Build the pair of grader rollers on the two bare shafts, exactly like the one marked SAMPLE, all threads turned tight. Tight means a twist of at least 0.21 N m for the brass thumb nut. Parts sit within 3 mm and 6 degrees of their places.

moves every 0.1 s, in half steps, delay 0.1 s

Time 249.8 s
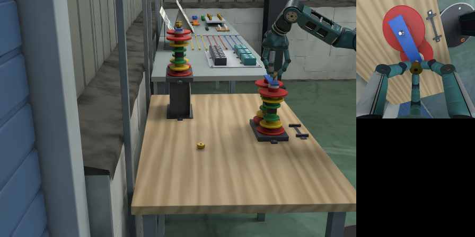C520 R589601637500600500558500419024t500481652i518510652m482510652e660567612

Ri491493496m509491495
Ri491493496m509492495
Ri491493496m509492495
Ri491493496m509492495
R501500497i491493496m509492495
Ri491493496m509492495
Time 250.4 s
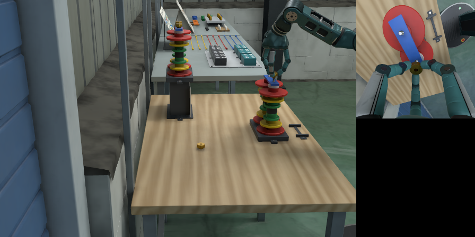C520 R589601637500600500558500419024t500481652i518511652m482510652e660567612

R502502499i491493496m509492496
R500504500i491493496m509492496
Ri491493496m509492496
R500506500i491493496m509491495
R502504499i491493496m509491495
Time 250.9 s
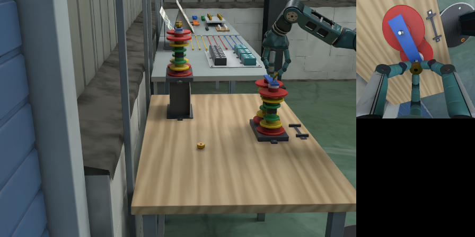C520 R589601637500600500559501419024t500481652i518510652m482510652e660567612

R504502499i491493496m509491495
R502502499i491493496m509491495
Ri491493496m509491495
Ri491493496m509491495
R500504500i491493496m509491495
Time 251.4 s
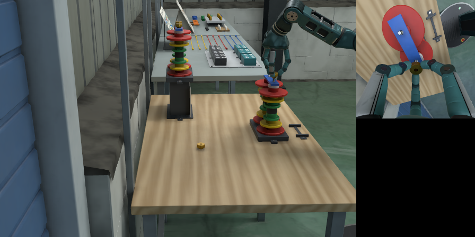C520 R590601637500600500559500419024t500481652i518510652m482510652e660567612

Ri491493496m509491495
R504500499i491493496m509491495
R505498496i491493496m509491495
R501500497i491493496m509491495
R499498498i491493496m509491495
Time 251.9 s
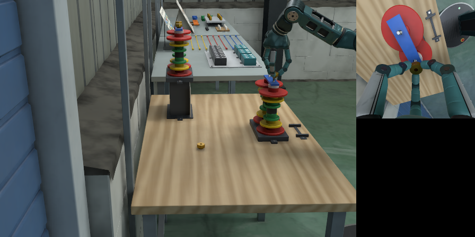C520 R590601637500600500559500419024t500481652i518511652m482510652e661567612

R499498496i491493496m509491495
Ri491493495m509491495
R497502499i491493495m509491495
Ri491493495m509491495
R500504500i491493496m509491495
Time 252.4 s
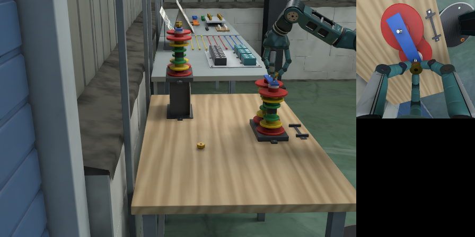C520 R590601636500600500558500419024t500481652i518511652m482510652e661567612

R501504502i491493496m509491495
Ri491493496m509491495
R501502502i491493496m509491495
R498500501i491493496m509491495
Rt500508497i491493495m509491495
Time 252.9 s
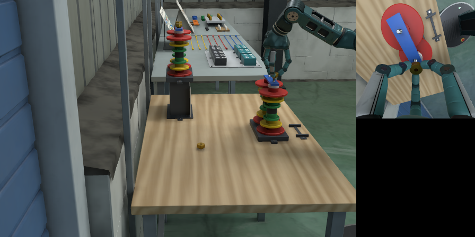C520 R590601636500600500559500419024t500481652i518511652m482510652e661567612

R498498501i490493495m509491495
R497496499i490493495m509491495
R496498499i491493496m509491495
Ri491493496m509491495
R498502501i491493495m509491494
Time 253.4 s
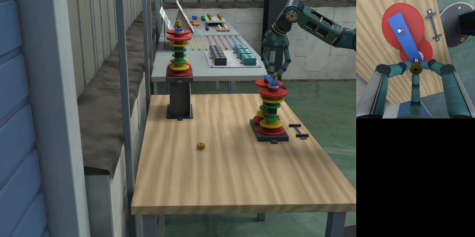C520 R589600636500600500559500419024t500480652i518511652m482510652e660567612

R500504500i491493495m509491494
R500504500i491493495m509491495
R502504499i491493495m509491495
R502504499i491493495m509491495
R502502499i491493495m509491495
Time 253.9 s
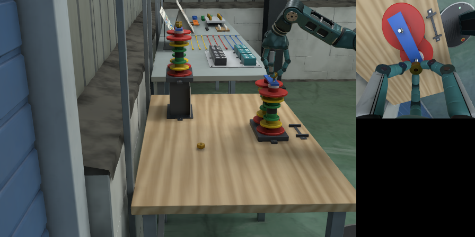C520 R589601636500600500559501419024t500480652i518510652m482510651e660567612

R500500500i491493496m509491495
Ri491493496m509491495
R501498502i491493496m509491495
R499498504i491493495m509491495
Ri491493495m509491495
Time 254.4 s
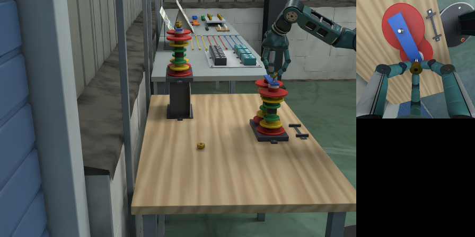C520 R589600637500600500558500419024t500480652i518511652m482510651e660567612

R496496501i491493495m509491495
R496496501i491493495m509491495
Rt500509496i491493495m509491495
R501502502i491493496m509491495
Ri491493496m509491495
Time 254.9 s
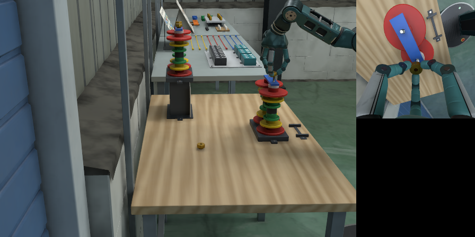C520 R588600637500600500559500419024t500480652i518510652m482510652e659567612

R502504499i491493496m509491495
R500504500i491493495m509491495
R500504500i491493495m509491495
R502504499i491493495m509491495
Ri491493496m509491496
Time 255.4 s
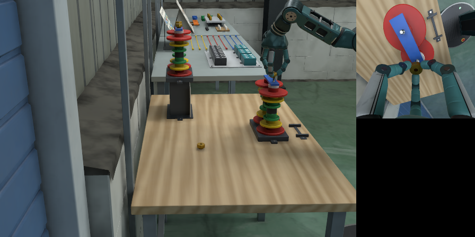C520 R589601637500600500559500419024t500481652i518510652m482510651e660567612

R502500499i491493496m509491495
R503500501i491493496m509491495
R503502501i491493496m509491495
R501504502i491493496m509491495
Ri491493496m509491495
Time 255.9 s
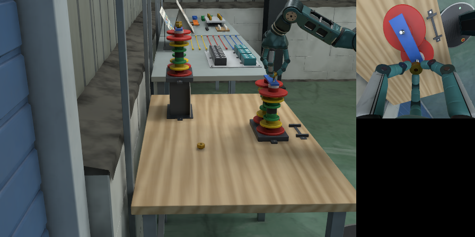C520 R589601637500600500559500419024t500481652i518510652m482510652e660567612

R500504500i491493496m509491495
R503504501i491493496m509491495
R506502505i491493496m509491495
R505500503i491493496m509491495
Ri491493495m509491495
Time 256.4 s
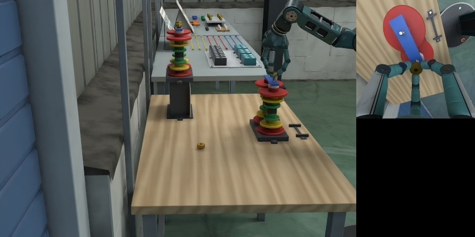C520 R589601637500600500559500419024t500481652i518511652m482510652e660567612

R504498501i491493495m509491495
Ri491493495m509491495
R503496501i491493495m509491495
R502496499i491493495m509491495
Ri491493495m509491495
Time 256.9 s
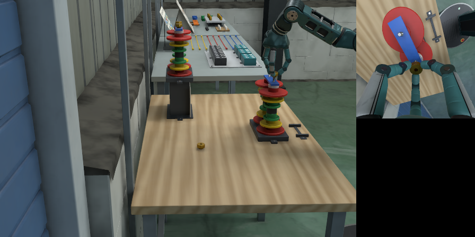C520 R590600638500600500559500419024t500481652i518511652m482510652e661567612

R499502498i491493496m509491495
R500504500i491493496m509491495
R500504500i491493496m509491495
R500504500i491493495m509491495
Ri491493495m509491495
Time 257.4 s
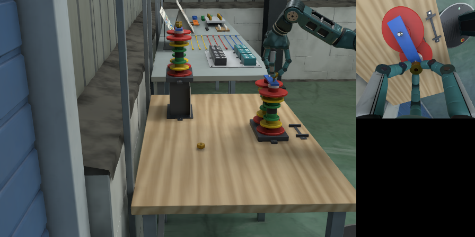C520 R590601637500600500558500419024t500481652i518511652m482510652e661567612

R500502500i491493495m509491495
R500504500i491493495m509491495
Ri491493495m509491495
R502504499i491493495m509491495
Ri491493496m509491495
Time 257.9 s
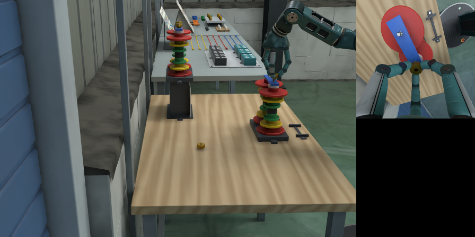C520 R590602637500600500559500419024t500481652i518511652m482510652e661567612

R500504500i491493496m509491495
R500504500i491493496m509491495
R500504500i491493495m509491495
Ri491493495m509491495
R500502500i491493495m509491495
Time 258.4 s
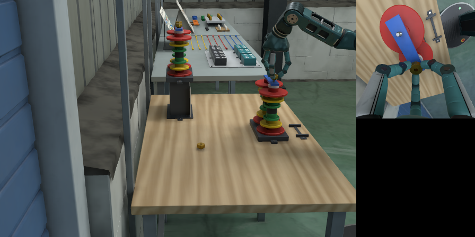C520 R590603637500600500559500419024t500481652i518511652m482510652e661567612

R500504500i491493495m509491495
R500504500i491493495m509491495
R500504500i491493495m509491495
Ri491493495m509491495
R500502500i491493495m509491495
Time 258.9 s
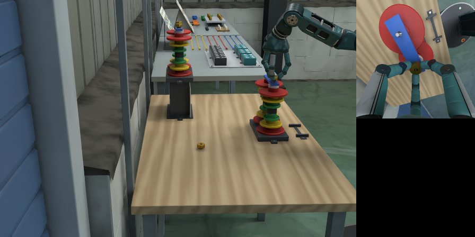C520 R590604638500600500559500419024t500481652i518511652m482510652e662568612

R502504499i491493495m509491495
Ri491493495m509491495
R500506500i491493496m509491496
Ri491493496m509491496
R502504499498500501500i491493496m509491496
Rt500508497i491493496m509491496
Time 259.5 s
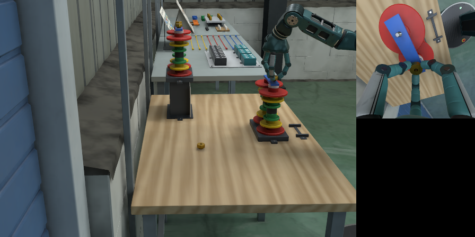C520 R590604637499600500559501419024t500481652i518511652m482510652e662568612

R500504500i491493496m509491495
Ri491493496m509491495
R500500500500500500500t500509496i491493495m509491495
Ri491493495m508492495
Ri491493495m508492495
Ri491493495m509491495
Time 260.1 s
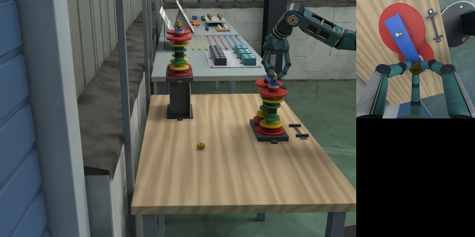C520 R590604638499600499559500419024t500481652i518511652m482510651e662568612

Ri491493496m509491496
R500500500500506500500i491493496m509491496
R500500500500540500500i491493496m509491496
R500502500499578498500t500507498i493495497m507493497
R499502498499598498500t500502499i498498499m502498499
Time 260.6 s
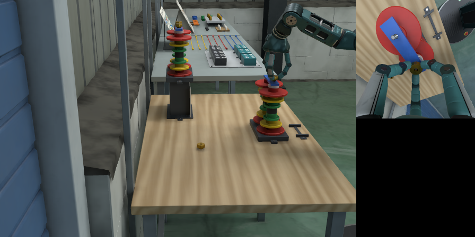C520 R590604638499600499533500406024t500480652i518511652m482510652e659566612

R499502498499594498500t500499500i501500500m499500500
R499502498500560500500i501501500m499501500
R499502496500524500500t500498500i502501500m498501500
R500502492t500498500i502501500m498501500
R501502489t500494500i505503500m495503500
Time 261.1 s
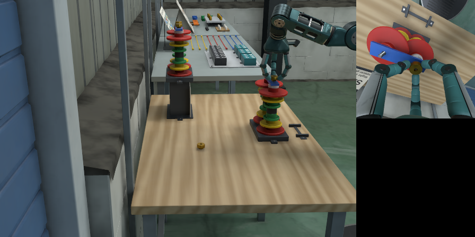C520 R590604637498600500488499401030t500477653i521512652m480511652e652563612

Rt500489499i507504500m492504500
Rt500490499
Rt500494499
R500500500t500499500
R503500497t500502500
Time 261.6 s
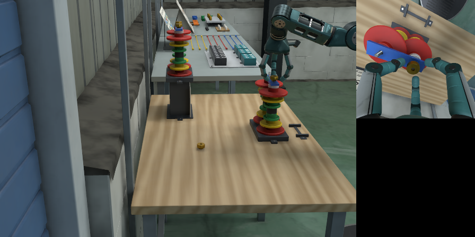C520 R590605636499600500488499401048t500466652i527516652m473516652e652563611

R517500482
R529500464
R520500450
R498500446t500502500
R473500454t500504500
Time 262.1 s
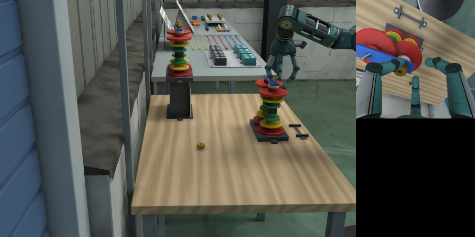C520 R594605627499600500488500401049t500464653i528516652m473516652e656565607

R455500470t500505500
R445500498
R451502526
R476500545t500499500
R505498551t500498500
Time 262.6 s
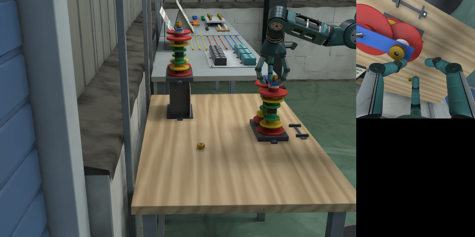C520 R584605628499600500488499401046t500470653i528516652m472516652e647560608

R530498541
R548500525t500497500
R554502500
R544500474499500498500
R522500456
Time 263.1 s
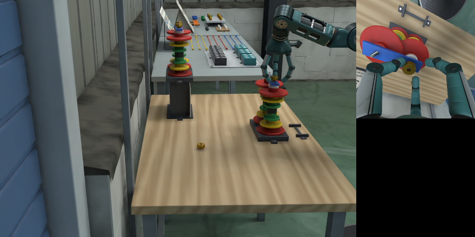C520 R593605632499600499489499401049t500465653i528516652m472516652e655565609

R499500450t500503499
R474502456t500504499
R455500470
R448500500t500501500
R454500527
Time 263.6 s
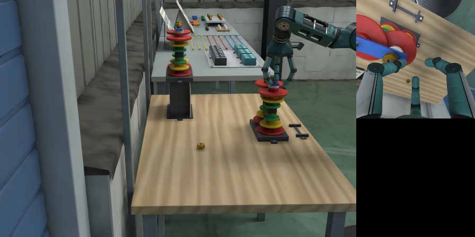C520 R587605623499600500489499401046t500469652i528516652m472516652e650562606

R476500545t500499501
R503500551
R530500543t500498501
R548500527t500497501
R554502498
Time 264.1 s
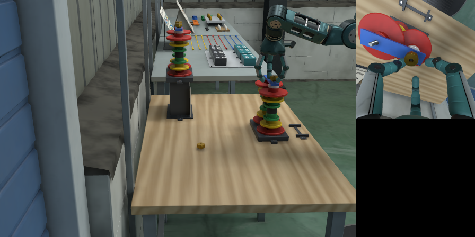C520 R587605634499600499489499401047t500467653i528516652m472516652e649561610

R544500474
R522500456
R497500449t500503499
R473502454
R455500470t500504498
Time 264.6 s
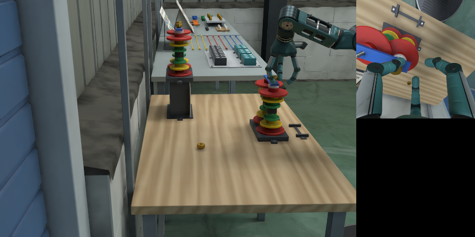C520 R593605625499600499488499401048t500467653i528516652m472516652e654564607

R448500500t500502499
R454500527
R478500544t500499501
R503500551t500498501
R530500541
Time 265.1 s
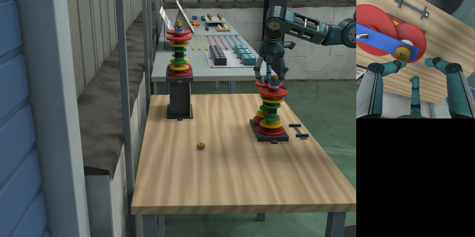C520 R584605631499600499489499401045t500470652i528516652m472516652e647560609

R548500527t500497501
R554502500t500498500
R547500475t500501500
R522500456
R498500448t500503499
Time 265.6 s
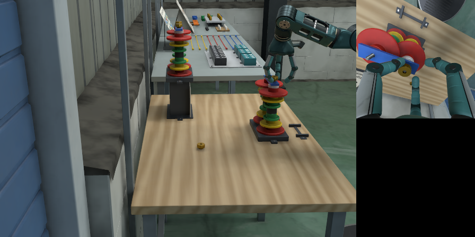C520 R594605630499600499489499401049t500465653i528516652m472516652e656565609

R474500456
R455500470t500504499
R446500500t500502500
R452502528
R477500547t500499500
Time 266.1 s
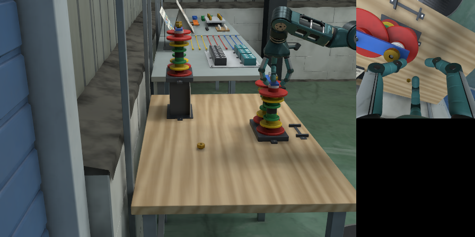C520 R586605624499600499489499401045t500470652i528516652m472516652e650562606

R503500551
R529498547t500498500
R545500538t500497501
R538500522t500497501
hold
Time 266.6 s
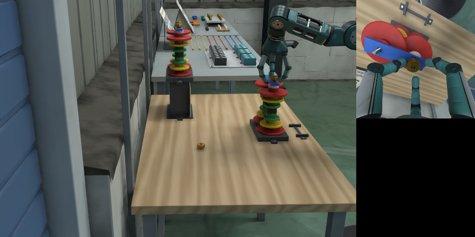C520 R590605636499600499489499401047t500467653i528516652m472516652e652563611

Rt500501500
R497502499t500501500
hold
hold
R517498482
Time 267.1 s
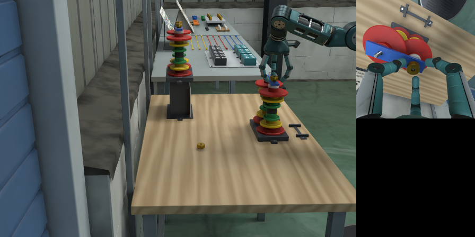C520 R590605636499600499489499401047t500468653i528516652m472516652e652563611

R530498461
R520500450
R498500448
R473500454t500503499
R454500468t500504499
